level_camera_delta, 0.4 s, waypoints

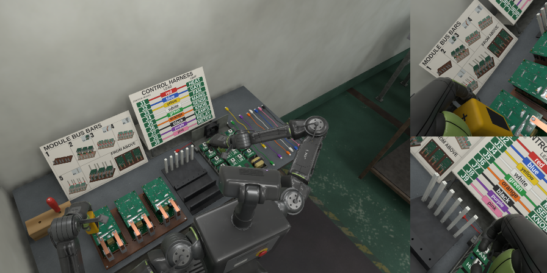R 103 1166 846, -8 100 6, -78 -10 62, 9, tips 17 30 106, 18 64 108, 6 43 74, -10 40 66, -22 39 59. L -365 1044 438, 1 100 -1, 22 -1 -97, 36, tips 14 -21 124, 21 -71 126, 5 -72 125, -13 -63 121, -27 -66 109. Base. Camera 1339, 4 78 63, 100 -5 0

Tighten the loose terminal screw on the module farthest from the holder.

R500500500500500500499t500500500i499499500m500500500r500500500l500500499 L514486510500522499485t507458483i499526491m500516494r500500500l500500500 B500500500
